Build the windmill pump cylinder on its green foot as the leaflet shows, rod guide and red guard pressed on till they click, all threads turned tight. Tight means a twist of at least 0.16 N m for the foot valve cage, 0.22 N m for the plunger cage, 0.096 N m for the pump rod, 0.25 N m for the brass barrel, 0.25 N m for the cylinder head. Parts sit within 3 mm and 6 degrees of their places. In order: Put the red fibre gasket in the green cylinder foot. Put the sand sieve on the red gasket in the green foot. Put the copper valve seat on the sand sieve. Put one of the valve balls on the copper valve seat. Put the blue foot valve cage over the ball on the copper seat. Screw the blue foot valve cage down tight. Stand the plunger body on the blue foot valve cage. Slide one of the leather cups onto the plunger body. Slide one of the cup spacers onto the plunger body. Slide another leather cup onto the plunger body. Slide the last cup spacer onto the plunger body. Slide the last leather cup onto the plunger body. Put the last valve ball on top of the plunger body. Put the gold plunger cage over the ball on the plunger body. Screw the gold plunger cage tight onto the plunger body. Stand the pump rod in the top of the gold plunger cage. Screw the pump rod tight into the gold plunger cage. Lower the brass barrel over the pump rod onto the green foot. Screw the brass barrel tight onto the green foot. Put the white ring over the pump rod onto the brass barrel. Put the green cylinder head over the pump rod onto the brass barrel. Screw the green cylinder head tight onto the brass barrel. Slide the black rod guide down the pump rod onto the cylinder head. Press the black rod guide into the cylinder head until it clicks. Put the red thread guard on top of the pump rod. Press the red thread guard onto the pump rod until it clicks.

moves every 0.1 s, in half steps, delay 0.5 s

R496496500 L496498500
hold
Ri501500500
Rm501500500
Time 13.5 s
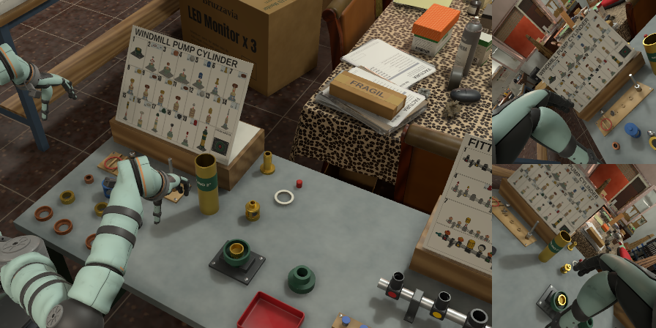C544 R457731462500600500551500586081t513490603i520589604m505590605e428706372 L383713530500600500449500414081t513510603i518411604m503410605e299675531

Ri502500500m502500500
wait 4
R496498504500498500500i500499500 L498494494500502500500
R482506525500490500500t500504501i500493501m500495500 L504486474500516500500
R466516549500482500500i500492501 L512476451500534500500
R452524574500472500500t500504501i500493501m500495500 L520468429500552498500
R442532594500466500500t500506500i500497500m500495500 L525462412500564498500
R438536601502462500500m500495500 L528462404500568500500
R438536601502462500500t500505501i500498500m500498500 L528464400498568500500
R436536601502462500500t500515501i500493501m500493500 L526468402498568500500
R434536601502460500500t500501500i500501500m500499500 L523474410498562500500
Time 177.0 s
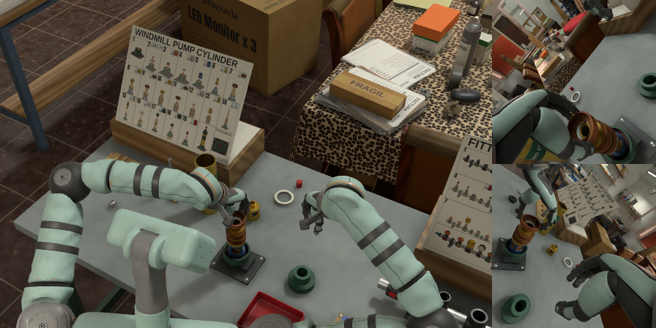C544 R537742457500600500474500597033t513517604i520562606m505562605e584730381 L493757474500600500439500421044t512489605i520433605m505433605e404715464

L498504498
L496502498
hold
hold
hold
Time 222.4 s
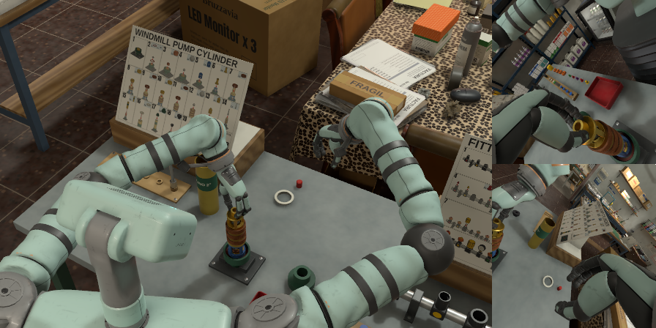C544 R547722489500600500444500583033t513517604i520562606m505562605e579697402 L493749474501600500429500571013t514473604i520447605m505449605e416714455

L498496496500400498500m500498500
L498496496500400498500m500498500
L498496496500400498500
L500496498500402500500t500501500m500498500
L500496498500400500500i500499500
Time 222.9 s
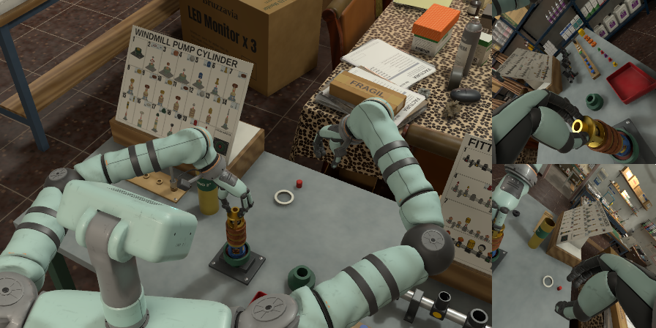C544 R547722489500600500444500583033t513517604i520562606m505562605e579697402 L493749474499600500401499517017t513475604i520446605m505446605e401712458

L498496498502400500500t499502500
L498496500502400500500e591444467
L498496498502400502500
L498494498500398502500
L498494498500406502500
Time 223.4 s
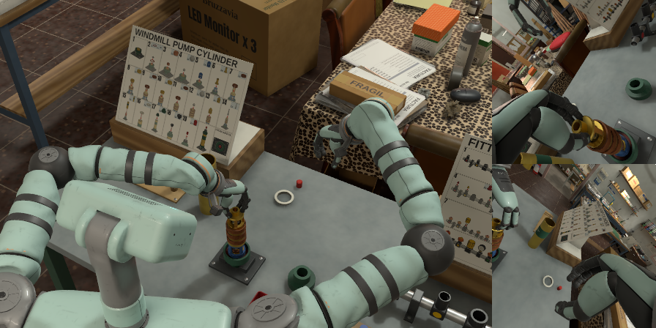C544 R547722489500600500444500583033t513517604i520562606m505562605e579697402 L493749473500600499429499429021t514477604i520443605m505443605e402695457

L498494496502442502500
hold
hold
L494498498500500500500
hold
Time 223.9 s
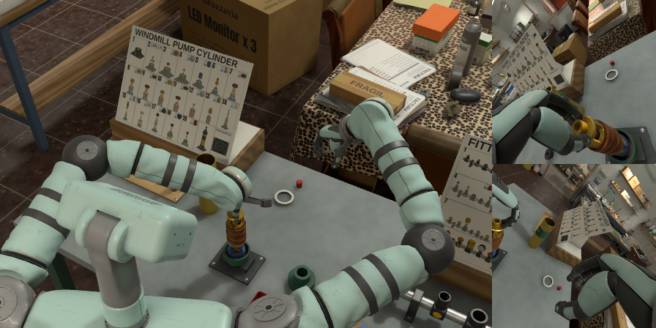C544 R547722489500600500444500583033t513517604i520562606m505562605e579697402 L493749473501600499518499402024t513479604i520443605m505442605e425682447

Lt500497500i500502500m500503500
Lt500495500i500504500m500505500
L498496498i500504500
Lt500496500i500505500m500505500
Lt500496500i500505500m500502500
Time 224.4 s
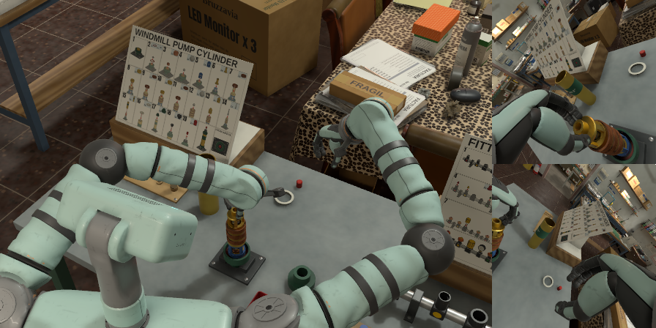C544 R547722489500600500444500583033t513517604i520562606m505562605e579697403 L493749473500600500543500410024t513479604i520443605m505442605e432680442

Lt500499500i499501500
Lt500493498i499502499m500503498
Lt501488496i499504498m500505497
L498498498500508500500t501487496i499506498m500506497
L496498498500544500500t501487496i499507498m500507498
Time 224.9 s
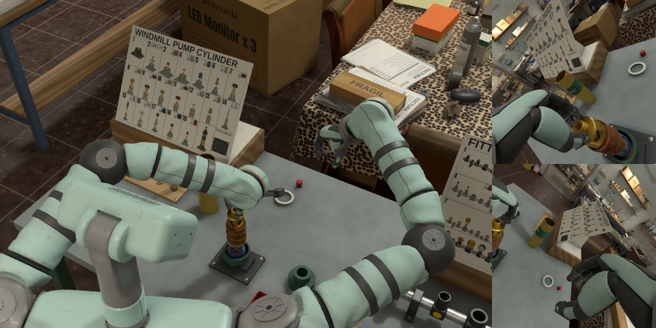C544 R547722489500600500444500583033t513517604i520562606m505562605e579697402 L493749473500600500543500410016t513475604i521446605m505447606e432680442

L496496498500582500500
L496498498500600498500
L496498498500604498500
L496498498500604500500
L498498498500604500500
L498498498498604500500
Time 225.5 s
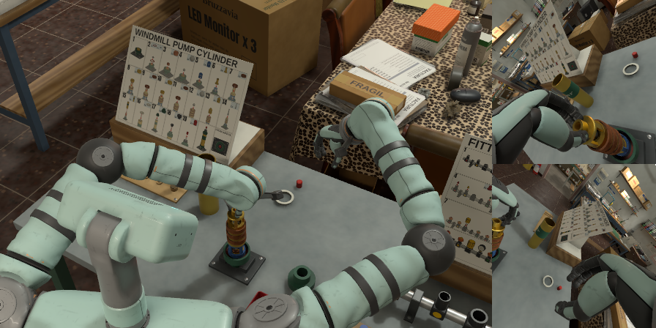C544 R547722489500600500444500583033t513517604i520562606m505562605e579697402 L493749473500600500529500404013t513473604i520447605m505448605e428680445

L496498498498604498500
L496498498498604498500
L498498500500604498500
L500498500500604498500
L498498498500604500500t498488496
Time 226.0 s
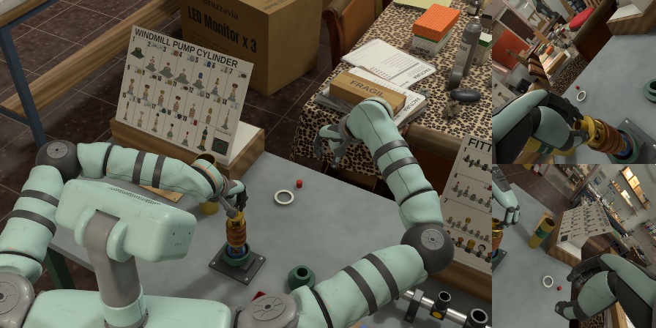C544 R547722489500600500444500583033t513517604i520562606m505562605e579697402 L493749473499600500436500423012t514473604i520447605m505449605e404693456

L498498498500604500500
L498498498500596500500
L498498496500560500500
L496498496502522500500
hold
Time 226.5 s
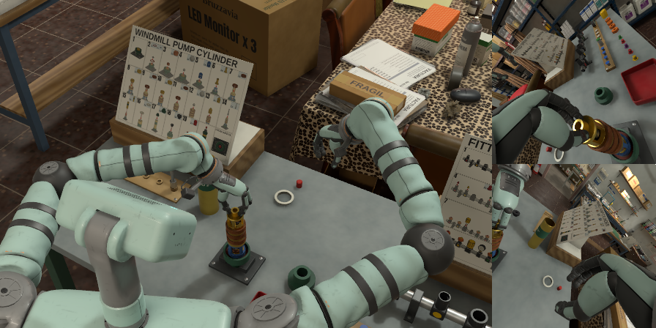C544 R547722489500600500444500583033t513517604i520562606m505562605e579697402 L493749474500600500401500512012t514473604i520447605m505449605e400710458

hold
hold
L498498496500488502500t499491497i499505499m500504498
L498498496500472500500t500497499i500502499m500502499
L496496498500442500500t501500500i500499500m500499500
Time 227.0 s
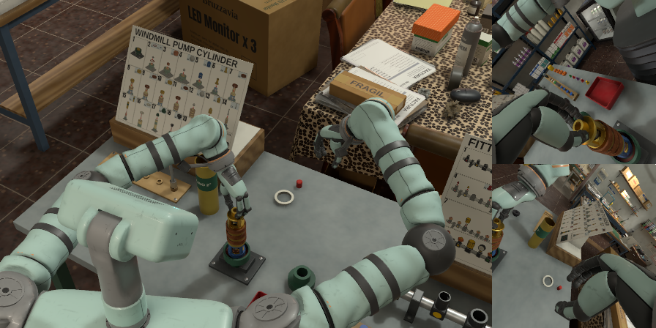C544 R548722489500600500444500583033t513517604i520562606m505562605e579697402 L493749474501600499430501571012t514473604i520447605m505449605e416713455

L496496498500414500500t501501500i500498500m500499500
L496498498500402500500t501501500i500497500m500498500
L496498496500400498500t501502500i500497500m500498500
L498496496500400498500t500503500i500496500m500496500
L498496496500400498500i500498500
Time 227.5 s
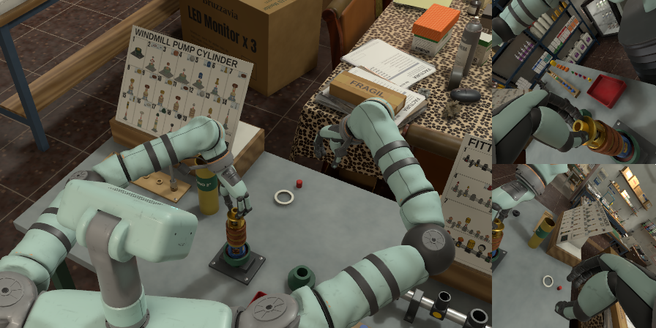C544 R547722489500600500444500583033t513517604i520562606m505562605e579697402 L493749474500600500423500564013t513474604i520448605m505448605e413713455

L498496498500400498500m500497500
L498496498500402498500
L498496498500400500500
L498496498502400500500e582438472
L498496498502400502500
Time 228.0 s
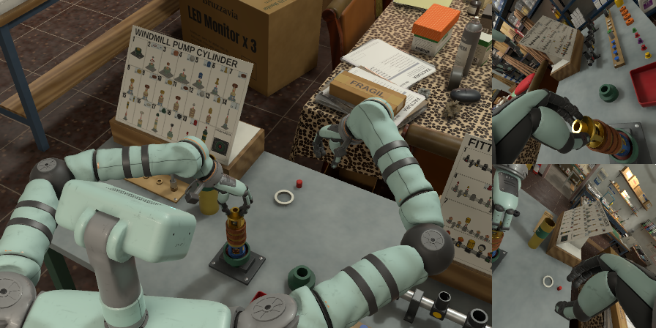C544 R547722489500600500444500583033t513517604i520562606m505562605e579697402 L493750473499600500402499479020t513477604i520444605m505445605e398704458

L498496498502400502500
L498496498502400502500t500501500
L498494498502406502500
L498494498500442502500
hold
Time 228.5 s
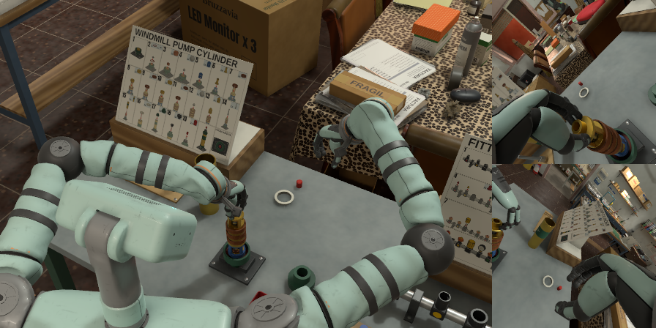C544 R547722489500600500444500583033t513517604i520562606m505562605e579697402 L493750473501600499461499408023t513478604i520443605m505442605e410686453

L494496498502498500500
L496498498502500500500
hold
L498496496
hold
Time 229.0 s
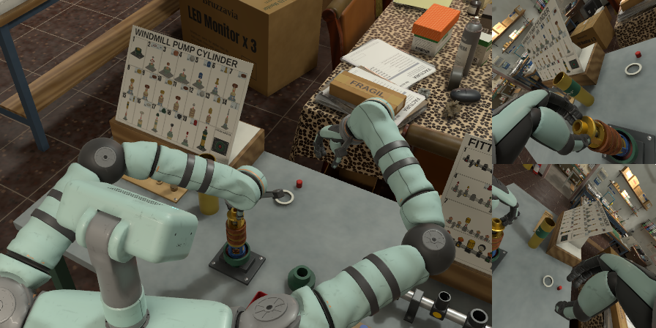C544 R548722489500600500444500583033t513517604i520562606m505562605e579696402 L493749473501600500542499409024t513479604i520443605m505442605e432679442

Lt500497500i500502500m500503500
Lt500495500i500504500m500505500
Li500504500m500506500
Lt500496500i499505500m500506500
Lt500496500i499500500m500505500
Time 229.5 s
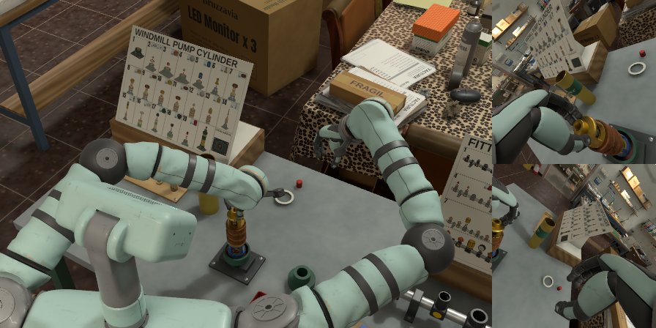C544 R547722489500600500444500583033t513517604i520562606m505562605e579696402 L493749473500600500542500409024t513479604i520443605m505441605e433679441

Lt500497499i499501500m500501499
Lt500492498i499504499m500503498
L498498498t501491497m500504497
L498498498500506500500
L496498498500544500500t501491497i500506498m500505498
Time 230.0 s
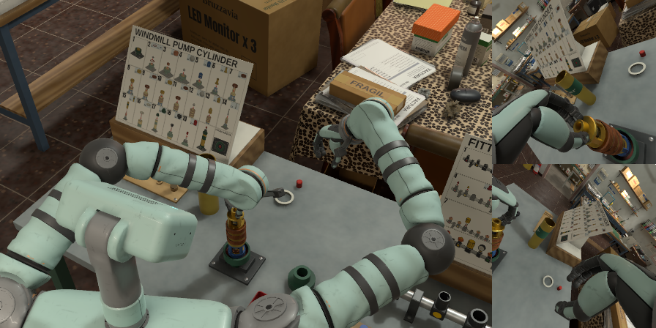C544 R547722489500600500444500583033t513517604i520562606m505562605e579696402 L493749473500600500542500409015t513475605i520446606m505447606e433679442

L496498498500584500500
L496498498500600500500
L496498498498604500500t499490497i499506498m500506498
L496498498498604498500t499488496i498507498
L496498498500604498500
L498498498500604500500
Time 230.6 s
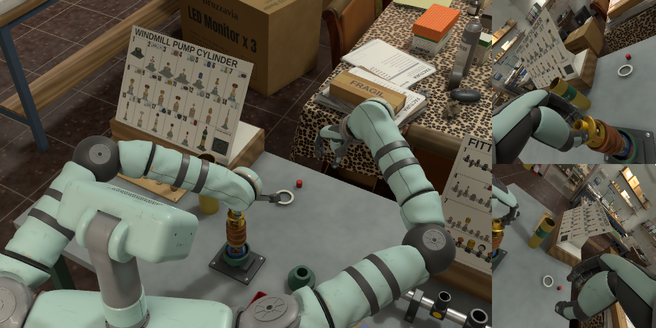C544 R547722489500600500444500583033t513517604i520562606m505562605e579696402 L493749473500600500520500402013t514473604i520447605m505448605e429679444

L498498498500602500500
L496498500498604498500
L498498500498604498500
L498498500500604498500
L498498498500604500500
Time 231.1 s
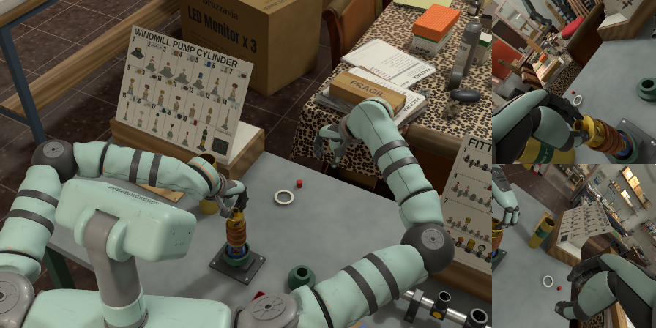C544 R547722489500600500444500583033t513517604i520562606m505562605e579696402 L493750473499600500429499430013t514473604i520447605m506448605e404691455

L498498498500604500500
L498498496500598500500
L498498496502560500500t498488496
L498498496502520500500
hold
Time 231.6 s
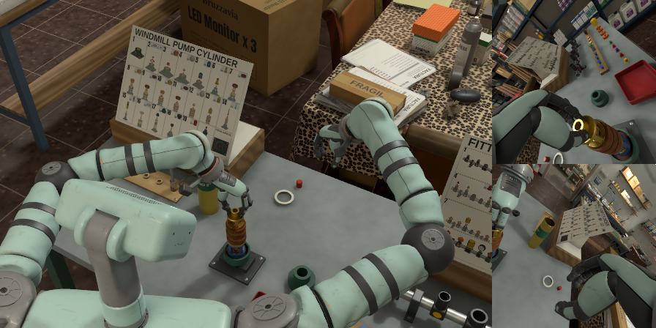C544 R547722489500600500444500583033t513517604i520562606m505562605e579696402 L493750474500600500402500522013t514473604i520447605m506448605e400709458

hold
hold
Rt500498500i500502500m500503500 L496496498500488500500t499491498i500505499m500504499
Rt500492500i500508500m500508500 L496496498500472500500t500497499i500502499m500502499
Rt500487500i500513500m500513500 L496498498500442502500t501500500i500499500m500499500
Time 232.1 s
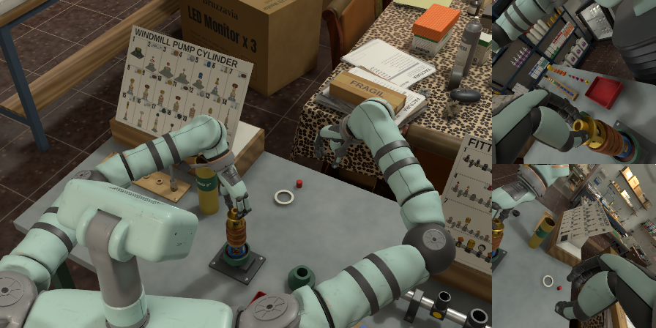C544 R547722489500600500444500583033t513517604i520562606m505562605e579696402 L493750474501600500430501571013t514473604i520447605m506449605e416712455

L496498496500414500500t501501500i499498500m500499500
L494496496500404498500t501501500i499497500m500498500
L496496498500402498500t501502500i500497500m500498500
L498496498500400498500t500503500i500497500m500497500
L498496496500400498500t500502500m500498499e498422496
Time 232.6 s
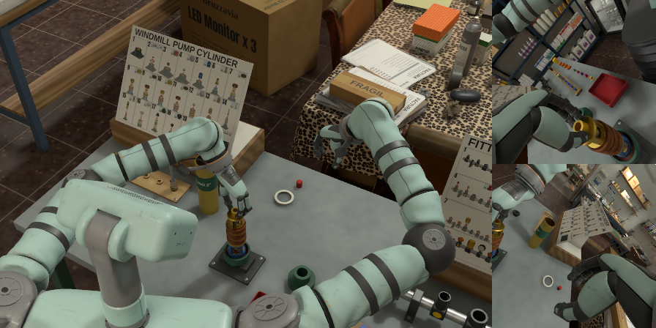C544 R547722489500600500444500583042t513512605i520567606m505567605e579696402 L493750474500600500419500558014t512474604i520448605m506448605e413713455

L498496496500400500500
L498496498500400500500t500501500m500499500
L500496500500400498500
L500496498500400498500
L498496498502398500500t500501500
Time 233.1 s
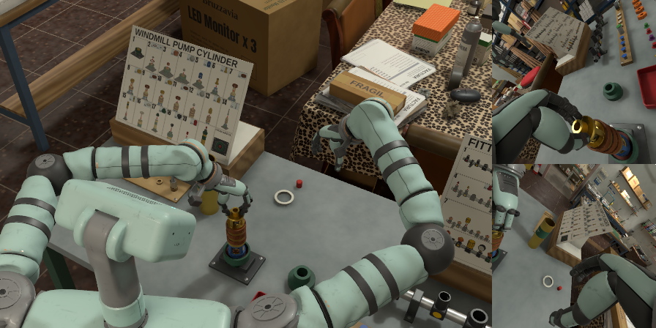C544 R547722489500600500444500583059t513503604i520575606m505575605e579696402 L493750473499600500405499470021t513477604i520443605m506444606e398703457

L498496496502398502500
L498496496500400502500
L498494496500406502500
L498494496500442500500
L498496496
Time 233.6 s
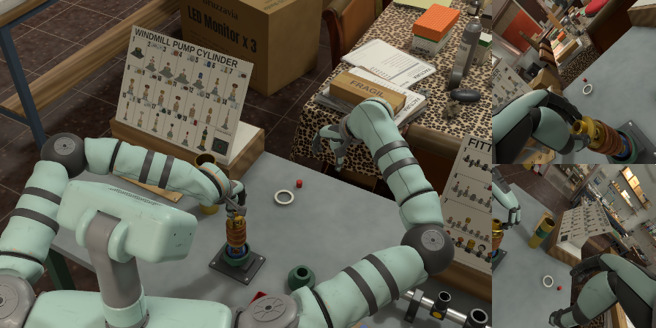C544 R547722489500600500444500583059t513503604i520575606m505575605e579697402 L493750473501600499470499405023t513478604i519443605m506443605e411685453

hold
L496498498500500502500
hold
hold
hold
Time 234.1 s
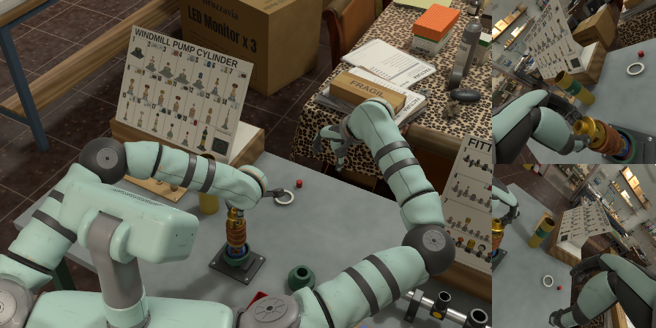C544 R548722489500600500444500583059t513503604i520575606m505575605e579697403 L493750473501600500542500409024t513479604i519443605m506442605e433678441

hold
L496496498t500495500i501504500m500505500
hold
Li500504500m500505500
Lt500496500i500505500m500505500
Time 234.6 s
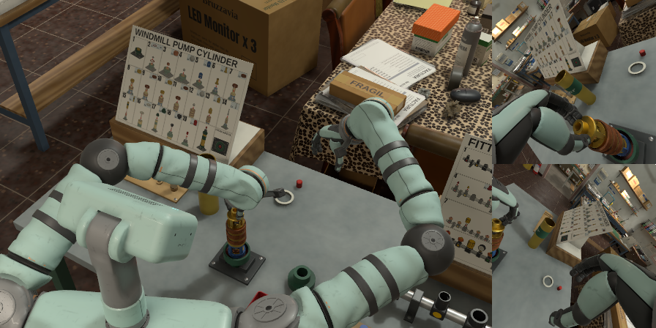C544 R547722489500600500444500583059t513503604i520575606m505575605e579697403 L493750473500600500543500410024t513479604i519443605m506442605e434678441

Lt500498499i499501499m500502499
Lt500493498i499503499m499503498
Lt501488496i499505498m499505497
Lt501487496m499506497
R499500484498504506500 L498498498500524500500i499507498
R501508462491512515500 L496498498500566500500m500506498e439516541
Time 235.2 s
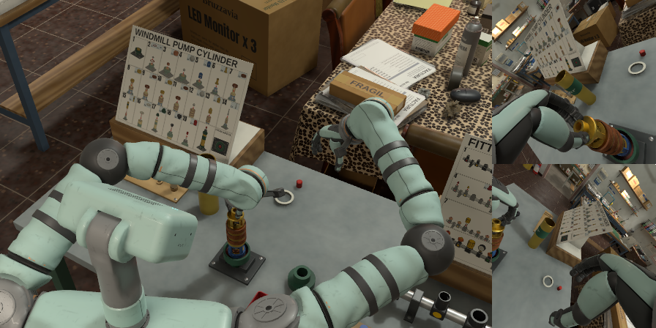C544 R547722489500600500444500583059t513503604i520575606m505575605e579697403 L493750473500600500543500409015t513475605i520447606m506448606e434678441

R488526443484524529500 L496496498500594498500
R465550431479534542500 L496498498500602498500
R449568430476538554500 L496498498500604500500
R439580437479542559500 L496498498500604500500
R430586446483542561500 L496498498500604498500
R423590456489542563500 L496498498498604498500
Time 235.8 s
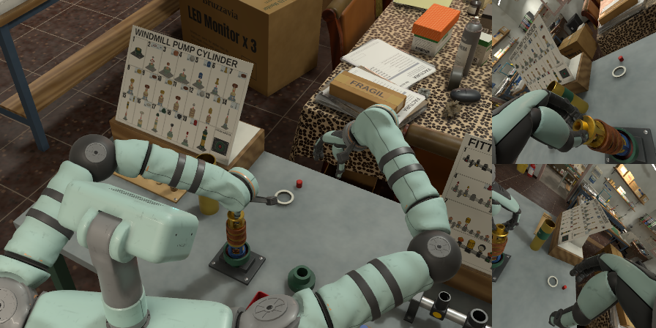C544 R547724483491599495450499586060t513503604i520575606m505575605e581697399 L493750473500600500510500401013t514473604i520447605m505448605e427679445

R420592470495542564500 L496498500498604500500t498489496
R417596479499542564500 L498498502500604498500
R418598495505542563500 L498498502500604498500
R419598514511542561500 L498498500498604500500
R436578521510538551500e459704487 L500498498500604500500
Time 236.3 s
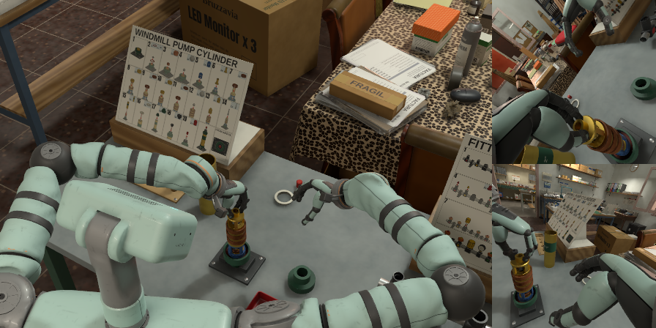C544 R529745467439579492486499599060t513503604i520575606m505575605e586698381 L493750473499600500422499437013t514473604i520447605m505449605e402693456

R461544517508526531500e459636483 L498496496500604500500
R467518513505512514500 L496496496500582500500
R457504515 L498498496500538500500
R453498514 L496498496502510500500
R461498511500502498500
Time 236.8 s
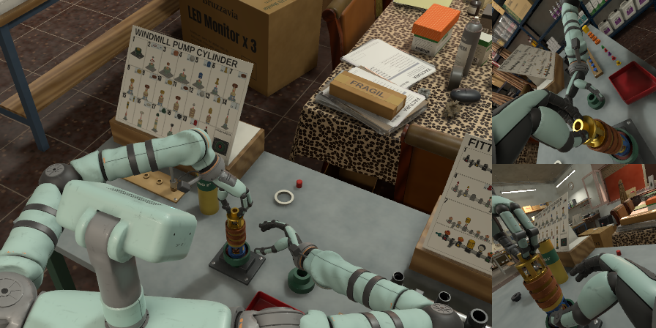C544 R507770467408532524525500597060t513503604i520575606m505575605e586728381 L493750474500600500405500531012t514473604i520447605m505449605e402710458

R475498506 L496496498
R490496501 Lt497489497
hold
hold
hold
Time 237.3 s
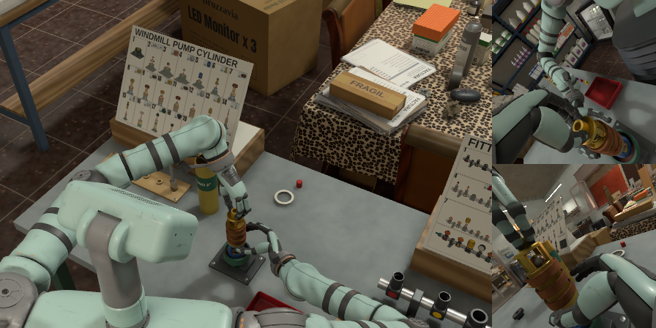C544 R497774472408522532533500594060t513503604i520575606m505575605e578747385 L493750473501600500430501571013t514473604i520447605m505449605e416713455

R496496498
Rt500503500i500498500m500497500
R496496498t500509500i500493500m500492500
R494496498t500512500i500489500m500488500
Rt499512500i500489500m500488500
Rt500502500i499500500m500499500
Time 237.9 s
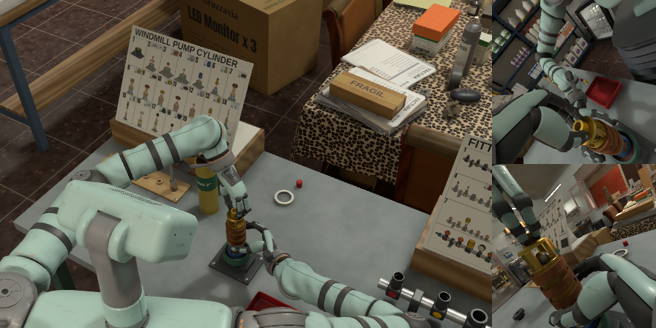C544 R495774473408522533534500594060t513503604i520575606m505575605e577746388 L493750474500600500430500571013t513473604i520447605m505449605e416712455

Rt501514498i499495499m500495498
R496496498t502527493i499489498m500489496
Rt502533490i499484497m500485495
Rt502531491
Rt503533490i498480497m500482496
hold
